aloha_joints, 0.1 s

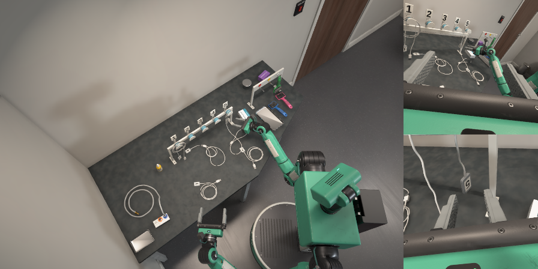R joints -2 5 55 115 -143 55 -30, 446 -660 910, 84 -41 -34, -44 -90 1, 42. L joints 43 17 -19 102 -76 74 -25, 571 16 1188, -7 -99 -7, -96 5 26, 110. Torso joints 661. Camera 524 325 2578, 8 -47 -88, -100 -6 -6
[0.751, 0.290, -0.339, 1.789, -1.332, 1.289, -0.443, 1.00, -0.036, 0.096, 0.968, 2.009, -2.500, 0.953, -0.515, 0.38, 0.661]

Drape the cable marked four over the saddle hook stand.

[0.751, 0.290, -0.339, 1.789, -1.332, 1.289, -0.443, 1.00, -0.063, 0.080, 0.986, 2.078, -2.494, 1.004, -0.491, 0.38, 0.661]
